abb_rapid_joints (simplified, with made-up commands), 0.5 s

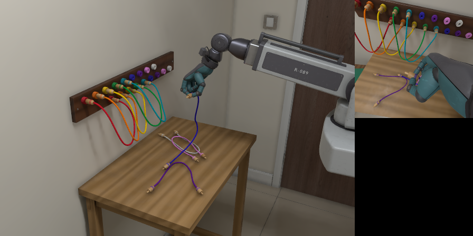R joints -2 101 15 12 -75 29, 612 99 280, -14 47 -87, 92 -26 -29, 0, tips 19 36 104, 19 59 103, 7 33 70, -8 29 64, -17 31 56. Torso joints 703. Base. Camera 149 1295 784, 36 -83 -42, -91 -40 1
MoveAbsJ [-2.4,101.4,14.8,12.2,-74.7,29.3], v10, fine, tool0;
g_MoveTo 0.0;
Set_thumb [18.8,36.0,104.4];
Set_index [18.9,58.9,103.3];
Set_middle [7.1,32.7,69.9];
Set_ring [-7.7,28.7,64.0];
Set_little [-16.9,30.7,55.8];
Set_torso [703.1];
Set_base [0.0,0.0,0.0];

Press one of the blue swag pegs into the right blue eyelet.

MoveAbsJ [-3.2,114.2,45.0,-3.1,-80.5,56.3], v300, fine, tool0;
g_MoveTo 0.4;
Set_thumb [22.3,63.5,80.6];
Set_index [26.2,32.6,79.3];
Set_middle [7.1,32.9,69.8];
Set_ring [-7.9,28.5,63.3];
Set_little [-16.3,30.5,56.7];
Set_base [0.1,0.0,0.0];
